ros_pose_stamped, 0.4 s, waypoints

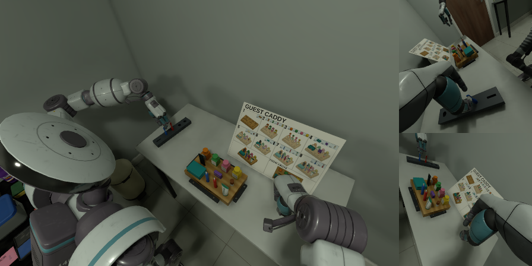R 494 -457 1031, 1 0 -100, 83 56 0, 4, tips 21 41 153, 24 76 155, 9 54 93. L 584 256 907, 0 -4 -100, 0 100 -4, 15, tips 22 -33 153, 23 -82 155, 9 -55 93. Camera 221 -454 1634, 45 50 -74, 63 -76 -13
right_pose: {position: {x: 0.4940, y: -0.4567, z: 1.0310}, orientation: {x: 0.471, y: 0.882, z: 0.001, w: 0.004}}
right_gripper: {position: 0.0042}
right_thumb: {thumb_x: 0.0210, thumb_y: 0.0405, thumb_z: 0.1527}
right_index: {index_x: 0.0236, index_y: 0.0761, index_z: 0.1548}
right_middle: {middle_x: 0.0090, middle_y: 0.0542, middle_z: 0.0926}
left_pose: {position: {x: 0.5844, y: 0.2561, z: 0.9072}, orientation: {x: 0.000, y: -1.000, z: 0.022, w: 0.001}}
left_gripper: {position: 0.0154}
left_thumb: {thumb_x: 0.0216, thumb_y: -0.0326, thumb_z: 0.1532}
left_index: {index_x: 0.0232, index_y: -0.0822, index_z: 0.1551}
left_middle: {middle_x: 0.0087, middle_y: -0.0547, middle_z: 0.0931}

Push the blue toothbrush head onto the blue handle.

right_pose: {position: {x: 0.4941, y: -0.4568, z: 1.0310}, orientation: {x: 0.471, y: 0.882, z: 0.001, w: 0.003}}
right_gripper: {position: 0.0041}
right_thumb: {thumb_x: 0.0209, thumb_y: 0.0403, thumb_z: 0.1528}
right_index: {index_x: 0.0235, index_y: 0.0761, index_z: 0.1548}
right_middle: {middle_x: 0.0089, middle_y: 0.0542, middle_z: 0.0924}
left_pose: {position: {x: 0.5837, y: 0.2565, z: 0.8895}, orientation: {x: 0.000, y: -1.000, z: 0.022, w: 0.001}}
left_gripper: {position: 0.0059}
left_thumb: {thumb_x: 0.0212, thumb_y: -0.0384, thumb_z: 0.1532}
left_index: {index_x: 0.0238, index_y: -0.0728, index_z: 0.1552}
left_middle: {middle_x: 0.0086, middle_y: -0.0548, middle_z: 0.0928}
